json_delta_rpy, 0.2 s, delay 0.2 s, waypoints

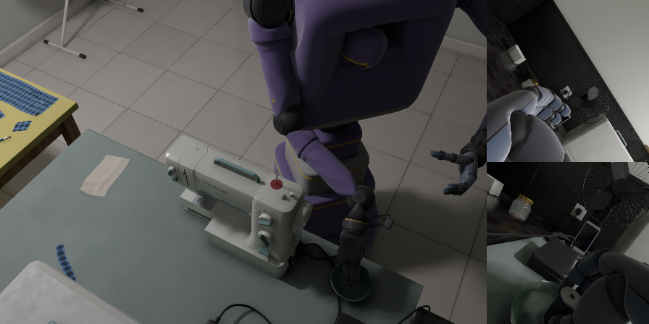R 603 -182 796, 39 -10 -92, 69 -63 36, 21, tips 17 20 105, 26 57 106, 7 57 106. L 490 64 1014, -12 -98 17, -99 14 9, 83, tips 17 11 104, 26 -92 107, 7 -92 107. Camera 1028 -543 1897, -62 13 -78, 25 97 -4

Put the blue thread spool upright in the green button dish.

{"right": {"position": {"x": 0.1, "y": 0.6, "z": -10.1}, "grip": 0.07, "thumb": {"thumb_x": 2.0, "thumb_y": 12.2, "thumb_z": -3.0}, "index": {"index_x": 0.0, "index_y": -7.3, "index_z": -2.2}, "middle": {"middle_x": 0.0, "middle_y": -3.3, "middle_z": -1.2}}, "left": {"position": {"x": -0.2, "y": 0.2, "z": 0.1}, "rotation": {"roll": 0.0, "pitch": -0.1, "yaw": 0.0}}}
